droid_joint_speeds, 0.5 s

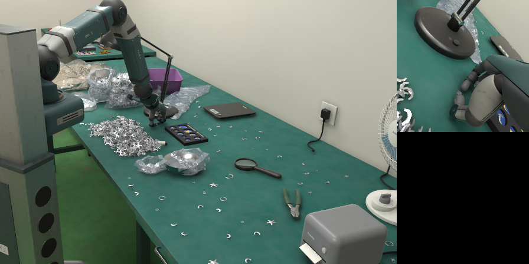R joints 7 61 98 -18 6, 652 -50 -4, 3 6 -100, 98 -20 2, 5, tips 18 31 106, 18 58 108, 7 44 66. Torso joints 654. Base. Camera -850 -986 715, 83 40 -39, 45 -89 5

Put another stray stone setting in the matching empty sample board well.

[0.02, -0.07, 0.08, -0.03, 0.07, 0.92, 0.000, -0.005, 0.001, -0.001, 0.012, 0.000, 0.000, 0.000, 0.003, 0.000, 0.000, 0.000, 0.000]
